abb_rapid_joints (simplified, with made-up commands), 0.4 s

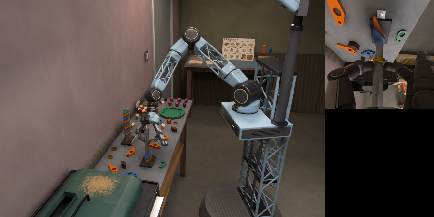R joints 51 54 61 119 -33 22 -139, 674 97 146, 19 53 -83, -94 33 0, 23, tips 0 -27 159, 30 106 171, 0 20 160, -30 101 174. Torso joints 556. Base. Camera 708 1483 1017, -8 -90 -43, -99 10 -2
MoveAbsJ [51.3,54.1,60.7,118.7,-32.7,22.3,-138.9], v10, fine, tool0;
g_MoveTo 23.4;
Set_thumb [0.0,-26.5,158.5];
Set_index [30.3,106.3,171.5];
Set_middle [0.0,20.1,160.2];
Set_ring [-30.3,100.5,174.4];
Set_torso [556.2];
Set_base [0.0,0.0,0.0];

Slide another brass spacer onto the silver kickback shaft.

MoveAbsJ [47.6,58.3,54.5,118.2,-36.4,17.1,-138.8], v200, fine, tool0;
g_MoveTo 8.5;
Set_thumb [0.0,-15.8,153.1];
Set_index [30.3,107.9,170.7];
Set_middle [0.0,5.0,152.2];
Set_ring [-30.3,100.4,174.4];
